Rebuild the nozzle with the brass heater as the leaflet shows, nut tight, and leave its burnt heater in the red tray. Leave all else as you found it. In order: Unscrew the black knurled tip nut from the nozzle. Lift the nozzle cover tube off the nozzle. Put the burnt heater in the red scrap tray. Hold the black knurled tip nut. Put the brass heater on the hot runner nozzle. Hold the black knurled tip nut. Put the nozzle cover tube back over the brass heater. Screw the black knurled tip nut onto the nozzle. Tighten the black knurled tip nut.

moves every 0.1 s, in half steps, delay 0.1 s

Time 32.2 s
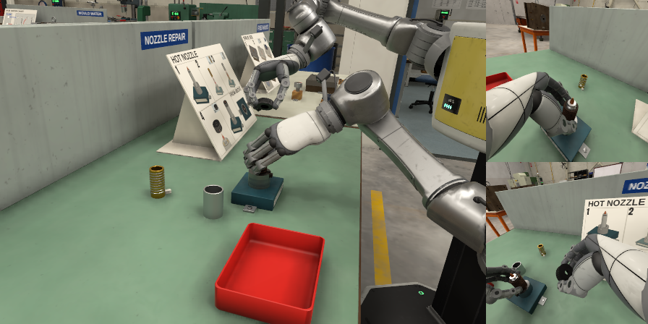C523 R515553465487576436402500520031t515526634i526573635m507574635r489568631e562495575 L512572423456575550575500566038t514476634i525421635m507422636r489421631e597570346

Lt501496500i500505500m500506500r500505500
Li500505500m500506500r500505500
Lt501496500i500505500m500506500r500505500
Lt500501500i500505500m500506500r500505500
Li500505500m500501499r500505500
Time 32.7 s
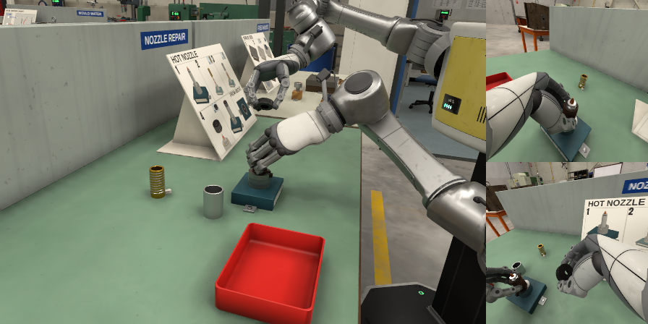C523 R515553465487576436402500520031t515526634i526573635m507574635r489568631e562495575 L512572423456575550575500566028t515473634i525429636m507430636r489429631e597570346

L502500500t500499500i500501500m500502499r500505500
Lt501490498i500502499m500503499r500505500
Lt502483496i499506498m500505499
L502496500t502479495i499510497m500506498
L502480500t502481495m499507497e492484494
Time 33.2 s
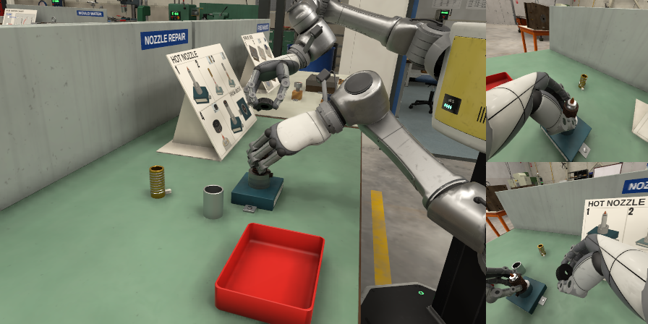C523 R515553465487576436402500520031t515526634i526573635m507574635r489568631e562495575 L512572423456575550575500566026t515472634i525430635m507430636r489436631e597570346

L502460500t502481495m499508497r500501500
L502442500t502481495
L502432500t502481495
L502428500t501481495
L502430500500502500500t501481495m500507498e474458499
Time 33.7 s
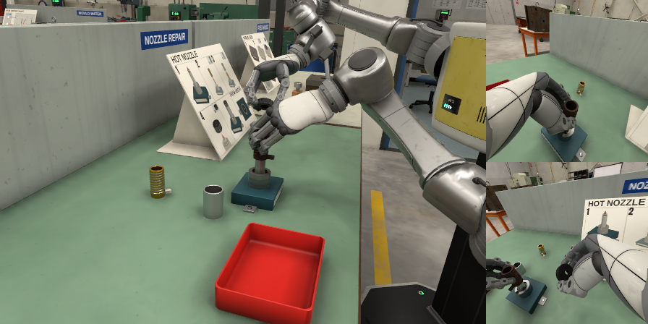C523 R515553465487576436402500520031t515526634i526573635m507574635r489568631e562495575 L512558423456575550575500566025t515472634i525430635m506431636r489437631e591562346

L502432498t501481495i499510497e476456499
L504434494500500500500t501481495e480458500
L507446474500494500500t501481495e492466492
L507464452500488500500t501481495e509478478
L510494424500482500500t501481495e531496465
